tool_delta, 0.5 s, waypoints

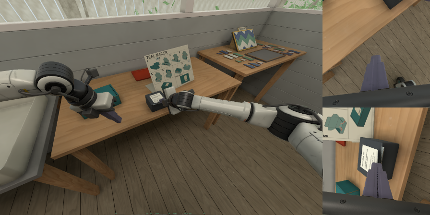R 2 448 490, -35 64 69, 30 77 -57, 0. L -190 378 293, 21 94 27, 98 -20 -6, 0. Base. Head 0 46. Camera 1347, 0 72 70, 100 0 0

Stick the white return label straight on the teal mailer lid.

R500483488499500500500 L500500500 E499500
